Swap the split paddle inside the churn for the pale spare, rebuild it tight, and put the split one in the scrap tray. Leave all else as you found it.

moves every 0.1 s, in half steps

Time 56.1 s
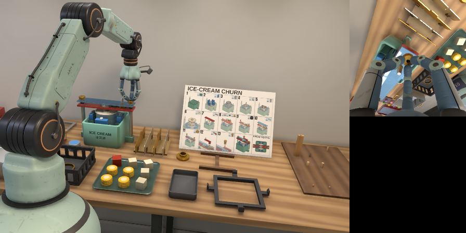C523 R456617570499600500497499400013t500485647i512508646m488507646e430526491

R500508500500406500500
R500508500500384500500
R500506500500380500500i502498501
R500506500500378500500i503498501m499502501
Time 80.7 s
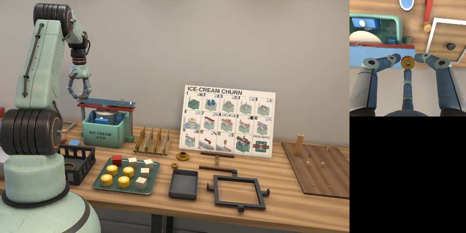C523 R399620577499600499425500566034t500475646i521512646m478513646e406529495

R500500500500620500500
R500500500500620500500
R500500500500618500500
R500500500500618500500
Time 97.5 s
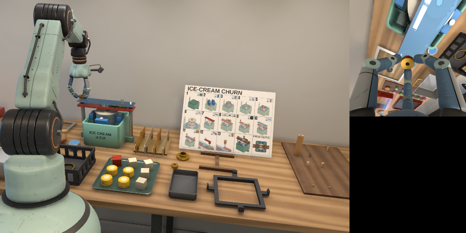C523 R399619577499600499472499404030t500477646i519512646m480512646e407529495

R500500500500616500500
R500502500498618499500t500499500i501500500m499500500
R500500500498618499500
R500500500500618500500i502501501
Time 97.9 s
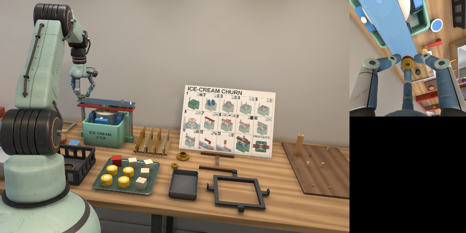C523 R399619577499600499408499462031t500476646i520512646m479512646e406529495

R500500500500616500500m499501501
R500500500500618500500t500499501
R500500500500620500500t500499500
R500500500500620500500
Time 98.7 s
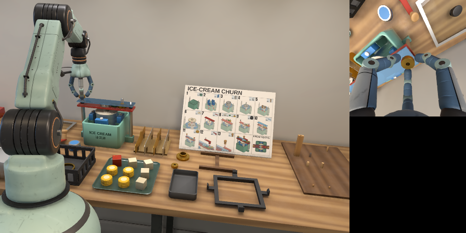C523 R399619577499600499483501599034t500475646i521513647m478513647e406529495

R500500500500618500500
R500500500500620500500
R500500500500618500500
R500500500500618500500
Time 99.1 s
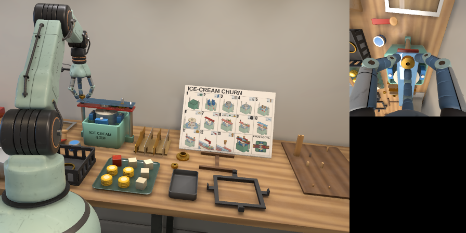C523 R399619577499600499566501575034t500475646i521513647m478513647e406529495

R500500500500620500500
R500500500500620500500
R500500500500618500500
R500500500500618500500
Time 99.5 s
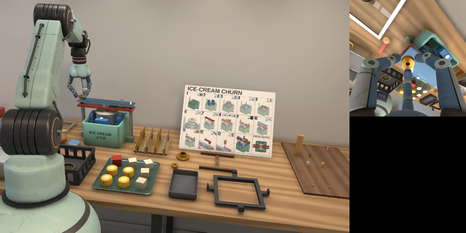C523 R399619577499600499600501494034t500475646i521513647m478513647e406529495

R500500500500618500500
R500500500500618500500t500504500i496497500m505497500
R500500500500618500500
R500500500500610500500t500504500i495497500m505497500
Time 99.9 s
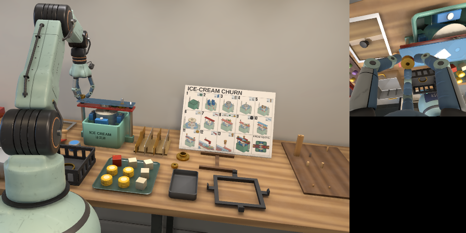C523 R399619577499600499558500418028t500478646i519511647m481511647e407529495

R500500500500570500500t500500501i499499500m501499499
Rt500503498i494498497m506496497
R500500500t500507496i489495494m510493494
Rt500507497i490495495
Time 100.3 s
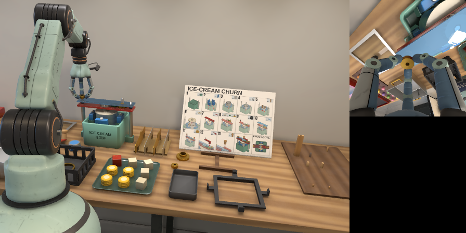C523 R399619577499600499530500405025t500479646i518509646m483511646e407529495

R500498500500492500500
R500498500500452500500m509494496
R500498500501410498500
R500498500501390498500m510495496
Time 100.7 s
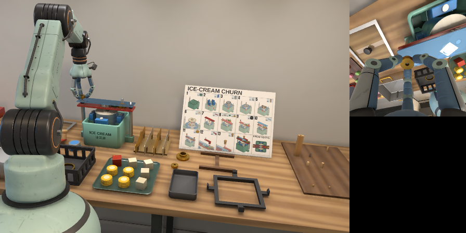C523 R399619577499600499561500421024t500479646i517510646m483510646e407529495

R500498500500384500500t500507497i489494495m512494494
R500498500500386500500t500509496i488493494m513493493
R498498499500386500500m514493493
R498498499500386500500i488493494
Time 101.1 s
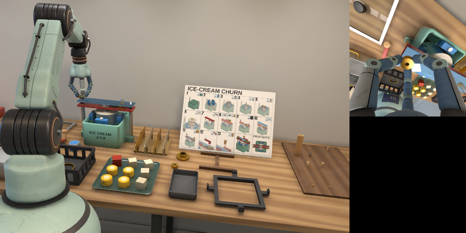C523 R399619577499600500600501496024t500480646i518509646m483510646e406529495

R500498500500386500500
R500498500500384500500
R500498497500386500500
R500498497500384500500
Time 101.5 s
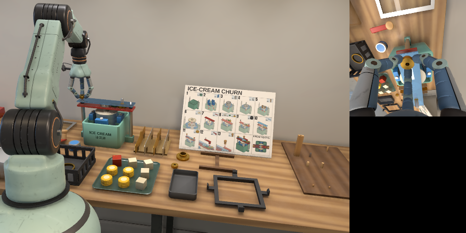C523 R399619577499600500567501574024t500480646i518509646m484510646e406529495

R501498498500386500500
R501498498500386500500
R501498498500386500500
R500498500498384499500
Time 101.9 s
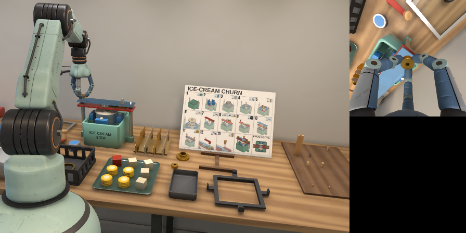C523 R399619577499600500487500599023t500480646i518509646m484511646e407528495

R500498500498382499500
R501496498500382500500
R501496498500390500500
R500498500500434500500
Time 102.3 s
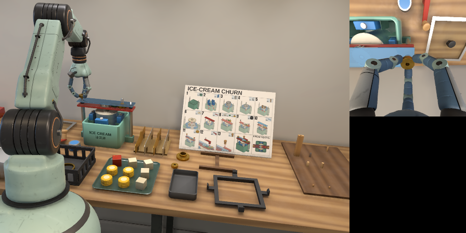C523 R399619577499600499416500554023t500480646i518509646m484511646e406528495

R500500500500476500500
Rt500507498i489495495m511493495
Rt500505498i491496496m509494496
R500496500
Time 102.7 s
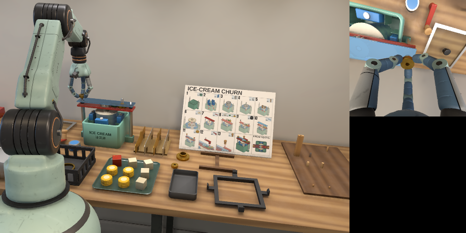C523 R399619577499600499410500545024t500480646i518509646m484511646e406528495

R500484500
R501472498
R505460494500496500500
R512458486500490500500
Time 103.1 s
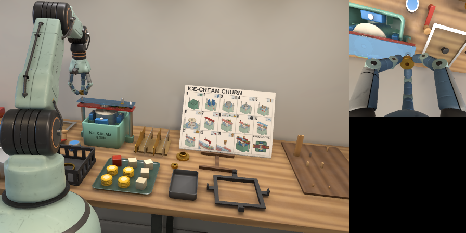C523 R399613577499600499410500544024t500479646i518509646m484510646e407527493

R526476470500480500500
R542502452500470500500t500507497i489495495m511493494
R557518433500460500500t500509496i488494494m513492493
R567526423498452499500i487494494
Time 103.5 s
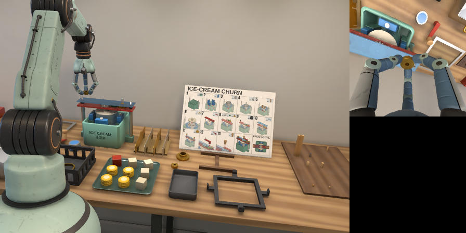C523 R406611569499600500404499527024t500479646i518509646m484510646e411518485

R568538421498450499500
R567552423500450500500
R563566427500452500500
R557576433498458499500
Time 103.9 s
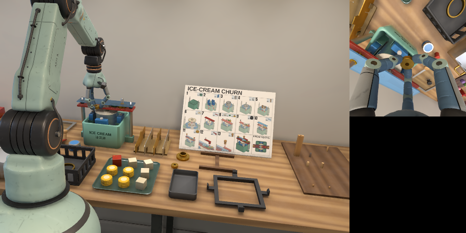C523 R422623550499600500401499486023t500480646i517509646m484510646e416512477

R550590442498464499500
R543600450498468499500
R534610461498474499500
R526616470500480500500
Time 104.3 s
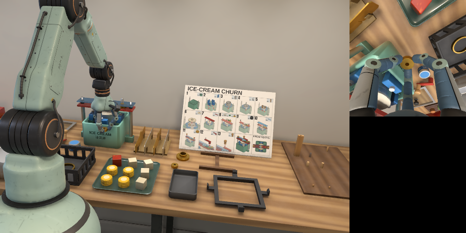C523 R431642539499600499407499465023t500480646i517509646m484510646e420516482

R520608480500486500500
R513596485501490498500
R507566492
R503540497500498500500t500507498i491495496m510494495
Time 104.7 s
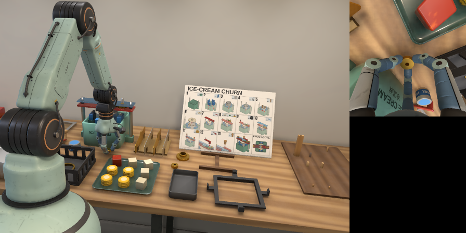C523 R435665535500600499411499455023t500480646i517509646m484510646e424527492

R500518500t500502500i497498499m504498499
R500506500t500499500i501501500m499501500
Rt500497499i502502500m497502500
Rt500496499i503503499m496502499
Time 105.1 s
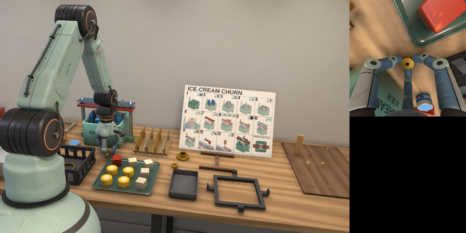C523 R435668535499600499411499455027t500478646i519510646m482511646e424528494

Ri503502500
Ri503502500m496502500
Rt500499501
Rt500499501i502501501
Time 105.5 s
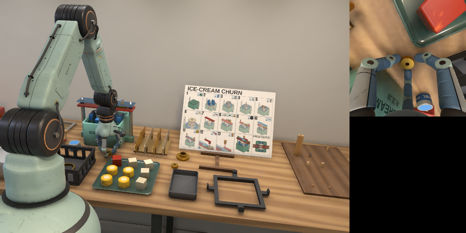C523 R435668535500600499411499455034t500475646i522512646m479513646e424528494

R500498500t500499501
R500486500i501501500
R500472500t500494500i505504500m494503501
R499446502500504500500t500482500i515510500m484509501
